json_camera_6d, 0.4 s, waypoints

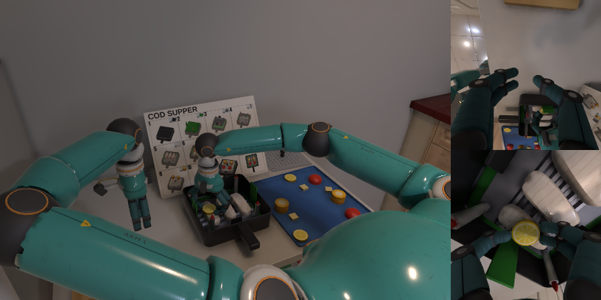R -50 189 990, -1 86 51, 94 19 -30, 41, tips 0 -30 129, 12 28 130, -12 28 130. L -211 169 778, 0 86 52, -40 -47 78, 24, tips 0 20 145, 12 -20 147, -12 -20 146. Base. Camera 712, 0 -86 -52
{"right": {"position": [-0.050, 0.189, 0.990], "rotation": [0.353, -0.475, 0.806, 0.936, 0.185, -0.301], "gripper": 0.041, "thumb": [0.000, -0.030, 0.129], "index": [0.012, 0.028, 0.130], "middle": [-0.012, 0.028, 0.130]}, "left": {"position": [-0.211, 0.169, 0.778], "rotation": [-0.917, 0.208, -0.340, -0.399, -0.474, 0.785], "gripper": 0.024, "thumb": [0.000, 0.020, 0.145], "index": [0.012, -0.020, 0.147], "middle": [-0.012, -0.020, 0.146]}, "base": [0.000, 0.000, 0.000]}

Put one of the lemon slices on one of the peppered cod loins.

{"right": {"position": [-0.049, 0.182, 0.986], "rotation": [0.353, -0.475, 0.806, 0.936, 0.185, -0.301], "gripper": 0.045, "thumb": [0.000, -0.032, 0.129], "index": [0.012, 0.029, 0.130], "middle": [-0.012, 0.031, 0.130]}, "left": {"position": [-0.211, 0.169, 0.778], "rotation": [-0.917, 0.208, -0.340, -0.399, -0.474, 0.785], "gripper": 0.024, "thumb": [0.000, 0.021, 0.145], "index": [0.012, -0.020, 0.147], "middle": [-0.012, -0.019, 0.146]}, "base": [0.000, 0.000, 0.000]}
